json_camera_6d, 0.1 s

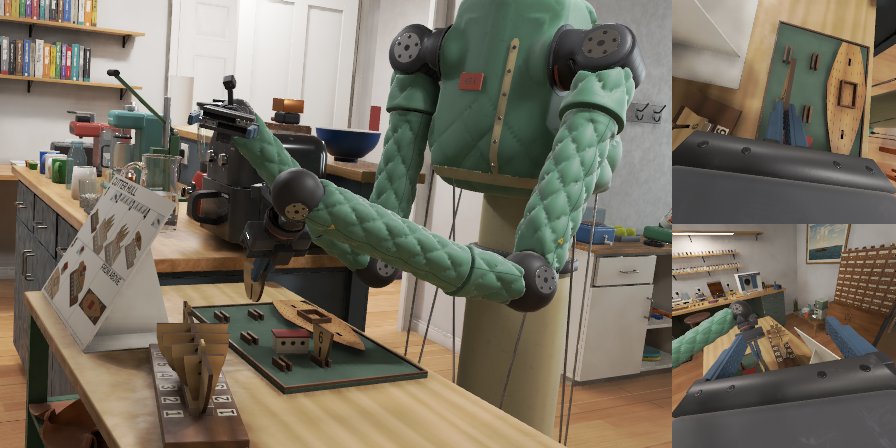R -236 -199 1602, -2 22 -97, -97 -23 -3, 110. L -138 90 1426, -36 67 65, 88 0 48, 5. Base. Camera 466, 9 -98 -15
{"right": {"position": [-0.236, -0.199, 1.602], "rotation": [0.233, -0.947, -0.222, -0.972, -0.233, -0.028], "gripper": 0.110}, "left": {"position": [-0.138, 0.090, 1.426], "rotation": [-0.325, -0.745, 0.582, 0.875, -0.004, 0.483], "gripper": 0.005}, "base": [0.000, 0.000, 0.000]}

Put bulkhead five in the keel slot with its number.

{"right": {"position": [-0.236, -0.199, 1.602], "rotation": [0.234, -0.946, -0.224, -0.972, -0.234, -0.029], "gripper": 0.110}, "left": {"position": [-0.140, 0.086, 1.423], "rotation": [-0.343, -0.745, 0.572, 0.863, -0.010, 0.505], "gripper": 0.000}, "base": [0.000, 0.000, 0.000]}
